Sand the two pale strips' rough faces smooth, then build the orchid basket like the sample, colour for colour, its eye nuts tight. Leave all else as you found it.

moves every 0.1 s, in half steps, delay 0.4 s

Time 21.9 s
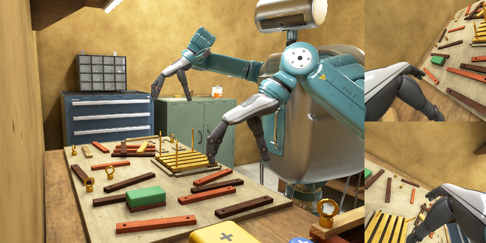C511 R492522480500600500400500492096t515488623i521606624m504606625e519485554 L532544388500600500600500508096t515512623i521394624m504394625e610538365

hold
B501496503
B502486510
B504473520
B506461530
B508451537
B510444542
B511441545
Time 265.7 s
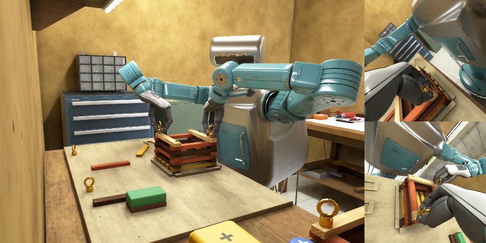C511 R481550489500600500596500474012t515532624i521558625m504560624e466519559 L528551474500600500535500406011t516465623i521440624m504438625e592506410

R502498498498582500500t502510497i500494498m500496499e491472568 L497500497500582500500t498493498i500505499m500504499e423494516
R502498498500582500500 L497498497500582500500t498495499i500504499
R502498498500584500500t502511497i499493498 L496498499500584500500e423494526
R502498498498584500500t502512497i499492498m501495498 L496500499500584500500t498493497i500504498
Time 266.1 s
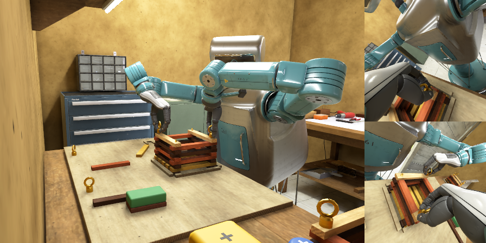C511 R481551489500600500577501436010t514534624i521558625m504561625e463518568 L528551473500600500493500400009t517464623i521440624m504438625e584505410

R502498498498584500500t502514496 L498500502498582500500t497494498i500503499e430494532
R502500498498584498500i499492497 L498500502498582500500t497493498i500504499m501504498
R501498496498584500500t503513496 L498498502500584502500t497491497m501504498e441496536
R501498496500578500500 L500498502500578502500i499504498
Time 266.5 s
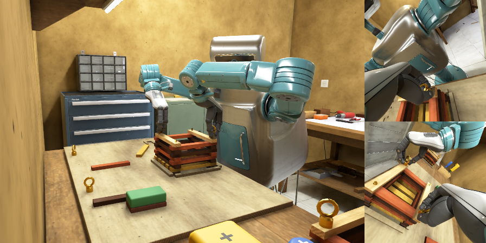C511 R482551488499600501527501404010t514534624i521557625m504560625e462510580 L527550472500600501437501423009t517464624i521441625m504439625e567505414

R499498496500566500500e526456465 L502500502500564500500t497489496i499506498m500506498e463494527
R499498496498546500500t501507498i500496499m500497499 L502498500498544500500t499495498i500503499m500503499
R498496498498522500500t499500500i501500500m500501500 L502496500498522500500t501500500i501499500m500499500
R500496502500492500500t499499500i500501500 L502496500500492500500t501501500i501498500
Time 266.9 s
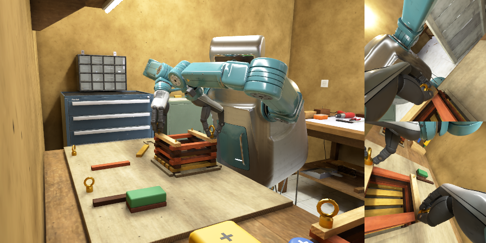C511 R482551488499600500468500405009t514534624i521557625m504561625e466498581 L527550473500600500404500472009t516464623i521442624m504439625e554504421

R501498504502462500500t500499500i499502500m500502500 L500498500500460500500t500501500i500497501m500498500
R501500506502436498500t500499500i499502500m500502500 L498500498500434502500t499501500i500497501m500498500e536498475
R499502506500418498500t500498500i500502500m500503500 L498500498500418500500t500502500i500497500m500497500
R497502505500410500500t500492500i500509500m500509500 L498500498500410500500t499509500i500491500m500491500e562502462
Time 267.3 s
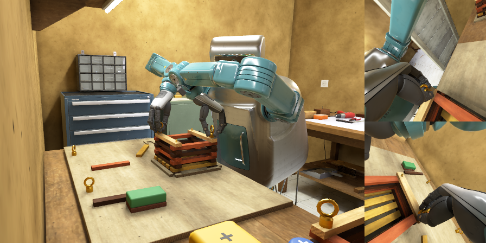C511 R482550487499600500444499417012t514532625i522557625m504561625e470492576 L527550473500600500400500498011t517466624i522442624m504438625e548504425

R495500503500406500500t501491500i500512499m500510500 L500500498500406500500t499510500i500491500m500490499
R496500501500404500500m500506500 L504500499500406500500m500494500e582500465
R496502501500402500500i500504500m500501500 L504502499500404500500i500497500m500500501
R496502499500400500500i500500501 L504500501500402500500t500502501m500502501e590502475
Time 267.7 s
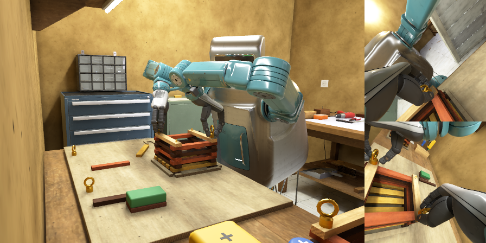C511 R482550488500600500490500401018t514531625i521562626m504565625e466499582 L527550472500600500413500451017t517468624i522438625m504434625e555504420

R500502500500400500500 L503500503500402500500
R502502500502406500500t500507500i500497500m500496500 L503502505502408500500t500495501i499503501m500504500e585502488
R502502498502418502500t500512500i500492500m500490500 L503502507502420500500t500489500i499508501m500509500
R502500498500440502500t500512500i500487500m500488500e521496441 L503498507502440500500t500487499i500511500m500513499
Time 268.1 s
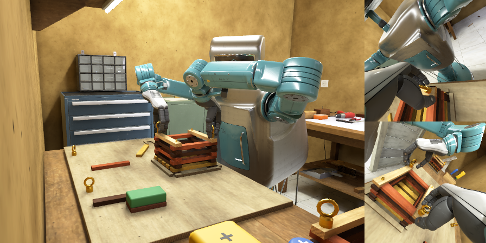C511 R481550489500600500556500417035t515523625i521573625m504572625e462513579 L527550472500600499466499406033t515476624i522430625m504428625e571505413

R502500500500468502500t500505500i500488500m500492500 L501498504500470500500t500494499i500507499m500506499
Rt500499500m500494500 L500500502500492500500t500496500i500506500m500506500
Rt500505498i500499499m500500499 Lt500497499i500503499m500501499
Rt501510497i500498498m500499499 Lt501491497i500505498m500502499
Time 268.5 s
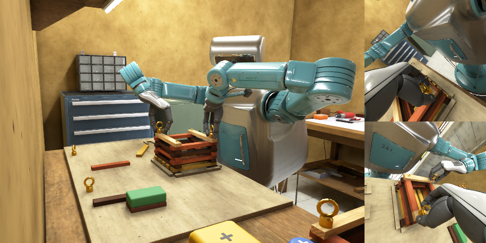C511 R481551489500600500594500467020t515531625i521567626m504565626e465519562 L528551473500600500528500404021t515470625i521435626m504435626e589505410

R498500500500510500500t501508498i500499499m500500499 L500500498500508500500t501488496i500506497m501503498
R500498498500530500500t500508498i500497499m500498499 L501500496500528500500t500492497i499505498m501502499
R500498498500550502500t500509498i500496499m500497499 L501498496500550500500t500492498i499506499m500504499
R500498500500568502500t500510497i499495498m500496498e481488566 L499498496498568500500e439494507
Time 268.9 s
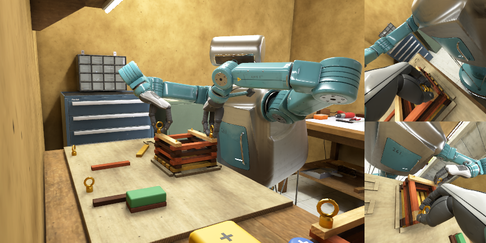C511 R481551489500600500597500475012t515533625i521558625m504560625e466518559 L528550474500600500535500406012t515466625i521440625m504439625e592505410

R500500500500580500500t501510497 L498500498498580500500i500507498
R500500498498584500500t501511496i499494498m500495498 L498500498500584500500i500508497e425494514
R500498498498584500500t502512496i500493498m500494498e497462559 L498500500500582500500t499492497m501504498
R500498498498584500500t502513496 L498500500500582500500i499504499
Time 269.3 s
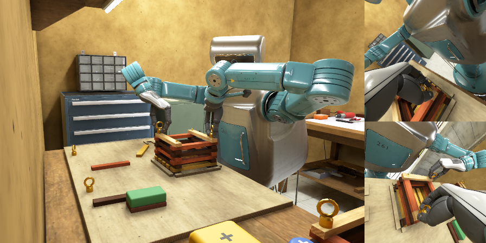C511 R481551489499600501587501451010t515535624i522558625m504561625e464518564 L528551473500600500511500401010t516464624i521439626m504439625e588506410

R500498498498584500500 L498498500500584500500e424498528
R502498498498584500500m501494498 L498498502500584500500
R502498498500584500500 L498498502498582500500t499490497i500505498m500505498e435490535
R501498496500584500500t501511497 L500500502498582500500t499489497i500506498
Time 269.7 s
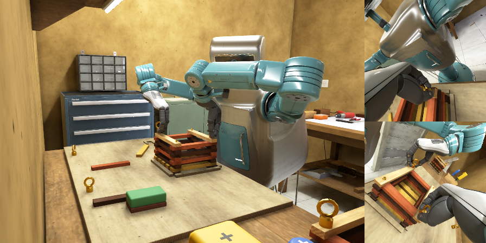C511 R482551489499600501544501410009t515535624i522557625m504561625e462513578 L527551473500600500452500412009t516464624i521442625m504439625e572504413

R499498496498580500500t500508498i499497499e531442472 L502498502500578502500t499488496m500506498
R499498496498568500500 L503498503500568502500
R499498496498552500500t500505498i499498499m500497498 L503498503500550500500t499493498i500503499m501503499
R498498498500528500500t500502500i500499500m500500499 L503496503500526500500t500498500i500500499m501500500
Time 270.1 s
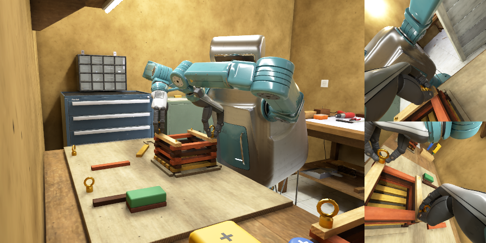C511 R482551488499600501485501401008t516536624i522556625m504561626e465500582 L527551473501600500410501455008t516464624i521443625m504439625e557504419

R500496500500498500500t500501499i501501500m500502500 L504496501500496500500t499500500i500499500m500498500e504492501
R500498502500466500500t500500499i501502500m500502501 L502498500498466500500t499500499i500498500m499498500e521492486
R501500506500440500500t500500499i500502500m500503501 L498500500498440502500t499500499i500497500m499497500
R499500506502422498500t500499500i500503500m500503500e472546535 L498500498500420502500t500500499i500497500m500497500e549500466
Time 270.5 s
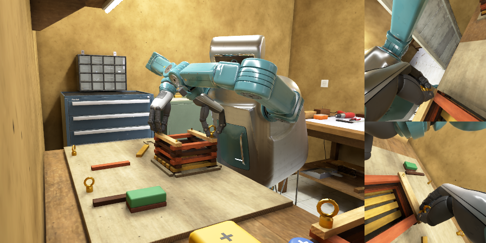C511 R482551487499600500444500417010t515534625i521556624m504560625e471491576 L527551473501600500400501498009t517465624i521443625m504440625e548505425

R499498504502410498500t500492500i500508500m500507500e469564520 L501498496500408500500t499506500i500491501m500493500
R497500503500404500500t500490500i499513500m500509500e467586503 L503498497500402500500t499510501i500488501m501492500e575500459
R493504503500402500500i499511500m500506500 L500502498500402500500i500491501
R493500503500400500500i499505500 L502500498502402500500e589504466
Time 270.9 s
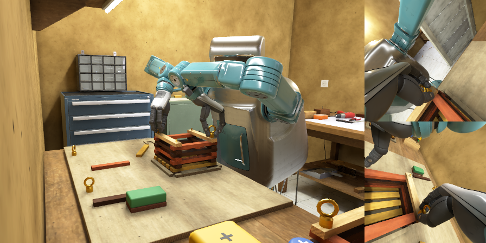C511 R482551488499600500470500404014t515533624i522559625m504563626e468494580 L527550473500600499405500469014t516467624i521440624m503437625e551504423

R498500502500400500500 L504500499502402500500t500502500
R498502500500400500500 L504500501500402500500e593502479
R498502498500404500500t500505500i500498500m500495499 L503502505500406500500t500493500i500505500m500504500
R502502498502416500500t500510500i500492500m500490499 L503500507500418500500t500487500i500511500m500510500
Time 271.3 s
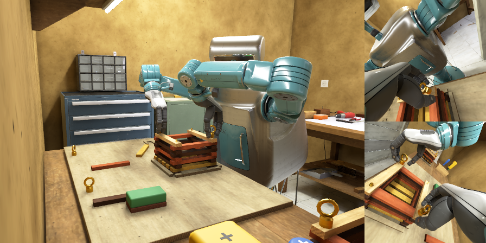C511 R481550489499600501538501407033t515524624i521572625m504572626e462510581 L527550473500600499448500415032t515476625i521429626m504429625e566504415

R502502498502436500500t500512500i500490500m500488500 L501500506502438500500t500488500i500513500m500512500e551498499
R500500500500466502500t500509500i500489500m500491500 L499498504502468500500t500497499i500503499m500502499
R500500502t500501500i500496500 L502498502500490500500t500494498i499504498m500501499
Rt500497500i500496500m500499500 Lt501489496i499507497m500503498
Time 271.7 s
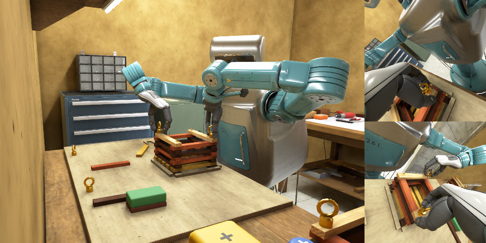C511 R481550488500600500589500454029t515525624i521570625m504569625e463518567 L528551473500600500515500401028t515474625i521432626m504431625e585505410

Rt500505498i500499499m500498499 L500500498t501491497i499506498m500503499
Rt501511497i500496499m500497499 Lt500496498i500503499m500502499
Rt501516495i500493497m500495497 Lt500495498i500504498
Rt501513497m500495498
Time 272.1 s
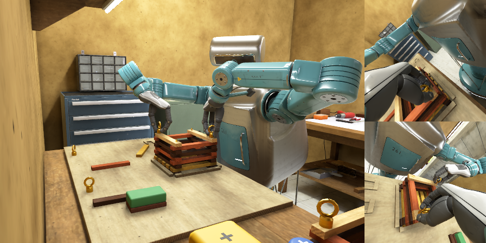C511 R481551488500600500597500475013t515532625i521560625m504560626e466519558 L528550474500600500536500407012t515465624i521439625m504437625e592504410

R500500500t500508498i499496499 L498500498
Ri499497499 Li500505499
Lt500493498m500503499
Lt500494498
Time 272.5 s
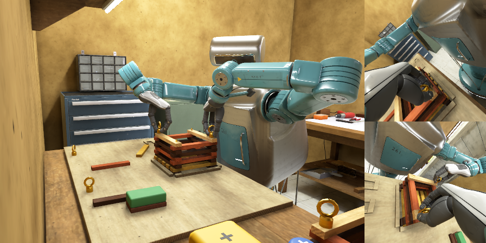C511 R481551489499600500597501474009t516535624i521558624m504559625e466519558 L528551474500600500535500407011t516464623i521440624m504437625e592505410

Lt500492498i499506498
R498500500500516500500 L500498498500516500500t500490497i499508498m500504499
R498500500500538500500e486492536 L499500496500538500500
R498500500500558500500 L497500495500558500500m501505498
R500500502500574500500t500510497i500495499 L497500493500574500500i499508497m501506498e437496507
R502500502500582500500t500511496i500495498m501494497 L497498497500582500500i499505498
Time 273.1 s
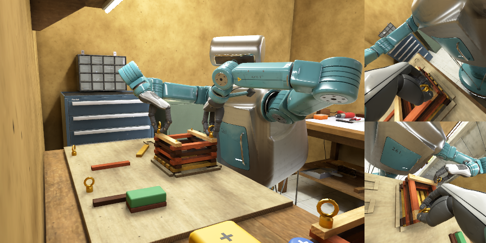C511 R481551489499600500596501473010t516534624i521558624m504559625e466519558 L528551474500600500534500406010t516464623i521440625m504438625e592505410

R502500502500584500500t501512496i500495498m501493497 L498498500500582500500t499495498i500503499m500505498
R502498500500584500500e500458557 L498498500500582500500t498494498e422494522
R504498501498584500500i499495499m500491497 L498498502500582500500
R504498501498584502500 L498498502498584500500i500502499e426494531
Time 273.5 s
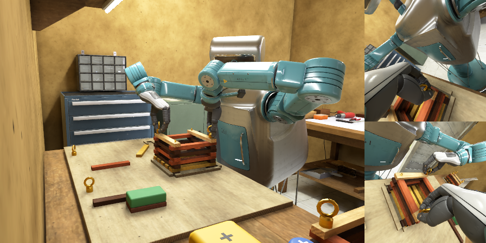C511 R481551489499600501575501434009t515535624i521558624m504560626e463518569 L528551472500600500490500401008t516463623i521443624m504438625e583505410

R504498499498584500500 L496500501498584500500t498492498i500503499
R503498497500584500500 L495500503500582500500e437492535
R503500497500582500500 L499500504500582500500t498493498
R503498497500574502500 L501498504500574502500t498492497m501505498
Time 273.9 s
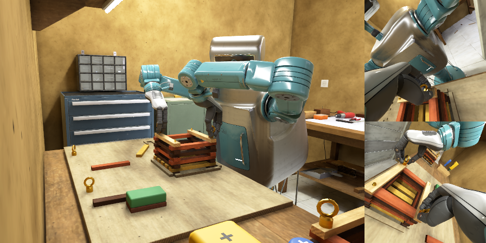C511 R482551489500600501524501403008t515535624i521557624m504560626e462510581 L527551472500600500435500424008t516464623i521443624m504438625e567504414

R501498496500564502500t500511497i500497499m501492497e525456469 L502498502500562500500i499503499
R500498498500542502500t500505499i500499500m500496499 L502498502500540500500t499496499i500502500m500502500
R500496498t499500500i500501500m500501500 Lt500500501i500499500m499500500
R500496502500486500500t500499500i500501500 L500498500500484502500t500501500m500499500e509494496
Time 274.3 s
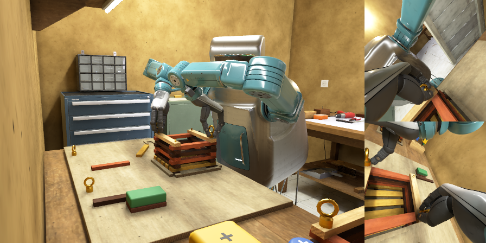C511 R482551488500600501465501406008t516535624i521556624m504560626e466498581 L526551473500600500403500475008t516463624i522443624m504438625e553504422

R501498504500456498500t500499500i500502500m500502500 L498498500500454502500t499501500i500498500m500498500
R501500506500432498500t500498500i500502500 L498500500500430500500t499502500i500498500m500497500e539498474
R499500506500416500500t500496499i500503499m500503499 L498500498500416500500t500504500i500496500m500496500
R497500505500408500500t500490500i500511500m500510499e482534517 L500500498500408500500t499511500i500489500m500491499e565498463
